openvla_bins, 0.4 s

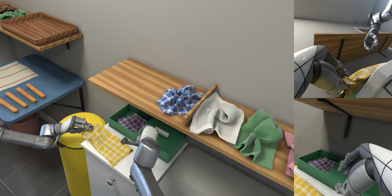R -31 177 1001, -33 39 86, 45 -73 51, 24, tips 15 30 134, 26 71 135, 7 71 135, -11 44 71. L -297 156 1187, 95 16 28, -31 66 69, 0, tips 17 -41 135, 25 -55 136, 8 -52 136, -11 -46 60. Base. Camera 1637, 7 -80 -60

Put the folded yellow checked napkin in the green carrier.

128 128 128 128 128 128 60 128 128 128 128 128 128 128 128 128 128 128 128 129 101 109 129 128 131 0 128 128 128 128 128 128 128 128 128 128 128 128 128 128 128
